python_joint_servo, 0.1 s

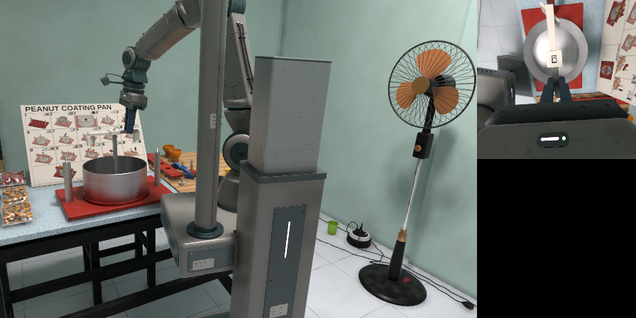R joints -56 9 -17 115 12 54 -72, 363 293 233, -3 13 -99, 97 25 1, 11. Torso joints 401. Base. Camera -785 360 489, 89 -36 -29, -35 -93 7
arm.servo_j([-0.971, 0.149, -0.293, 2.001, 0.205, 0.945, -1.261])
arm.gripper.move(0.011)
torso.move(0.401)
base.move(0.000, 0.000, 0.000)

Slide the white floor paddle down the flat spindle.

arm.servo_j([-0.971, 0.151, -0.292, 2.003, 0.207, 0.941, -1.262])
arm.gripper.move(0.000)
